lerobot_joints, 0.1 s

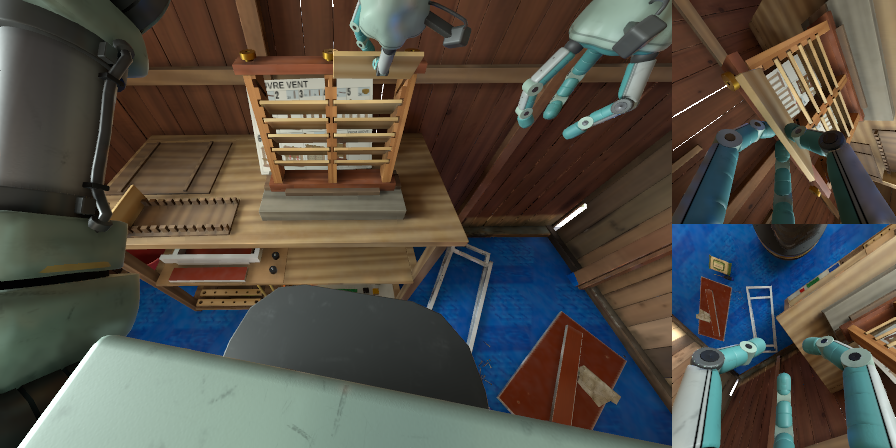R joints 131 40 -107 86 -106 129 143, 485 -262 385, 0 0 -100, 82 58 0, 49, tips 0 -33 147, 28 16 147, -28 16 147. L joints 123 11 -89 93 -143 119 -132, 570 13 430, 69 12 -71, -70 -12 -70, 12, tips 0 9 147, 13 -10 146, -13 -10 146. Torso joints 293. Base. Camera 99 9 561, 60 10 -80, 16 -99 0
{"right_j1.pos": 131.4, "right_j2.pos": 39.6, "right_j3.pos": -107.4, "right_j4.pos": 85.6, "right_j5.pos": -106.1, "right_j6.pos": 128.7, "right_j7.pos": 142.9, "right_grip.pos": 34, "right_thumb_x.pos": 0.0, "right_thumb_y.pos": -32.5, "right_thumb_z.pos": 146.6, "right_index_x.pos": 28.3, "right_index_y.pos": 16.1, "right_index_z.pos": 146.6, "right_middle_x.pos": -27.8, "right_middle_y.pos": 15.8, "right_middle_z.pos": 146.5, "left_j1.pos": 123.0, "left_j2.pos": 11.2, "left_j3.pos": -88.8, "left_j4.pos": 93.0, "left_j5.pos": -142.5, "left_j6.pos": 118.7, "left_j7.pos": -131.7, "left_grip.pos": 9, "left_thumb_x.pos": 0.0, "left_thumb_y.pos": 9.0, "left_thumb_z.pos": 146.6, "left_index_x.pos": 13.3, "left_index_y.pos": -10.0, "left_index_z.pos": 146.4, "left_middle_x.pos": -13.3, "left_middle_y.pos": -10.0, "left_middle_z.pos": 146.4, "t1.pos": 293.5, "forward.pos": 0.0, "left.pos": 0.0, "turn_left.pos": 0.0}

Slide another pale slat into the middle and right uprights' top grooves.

{"right_j1.pos": 131.3, "right_j2.pos": 39.5, "right_j3.pos": -107.4, "right_j4.pos": 85.6, "right_j5.pos": -106.1, "right_j6.pos": 128.7, "right_j7.pos": 143.0, "right_grip.pos": 34, "right_thumb_x.pos": 0.0, "right_thumb_y.pos": -33.1, "right_thumb_z.pos": 146.7, "right_index_x.pos": 28.6, "right_index_y.pos": 15.4, "right_index_z.pos": 146.5, "right_middle_x.pos": -28.3, "right_middle_y.pos": 15.3, "right_middle_z.pos": 146.5, "left_j1.pos": 122.6, "left_j2.pos": 10.8, "left_j3.pos": -88.9, "left_j4.pos": 92.2, "left_j5.pos": -142.8, "left_j6.pos": 118.0, "left_j7.pos": -131.6, "left_grip.pos": 0, "left_thumb_x.pos": 0.0, "left_thumb_y.pos": -3.9, "left_thumb_z.pos": 140.0, "left_index_x.pos": 10.5, "left_index_y.pos": -1.5, "left_index_z.pos": 143.7, "left_middle_x.pos": -10.6, "left_middle_y.pos": -1.7, "left_middle_z.pos": 143.7, "t1.pos": 293.5, "forward.pos": -0.2, "left.pos": 0.0, "turn_left.pos": 0.0}
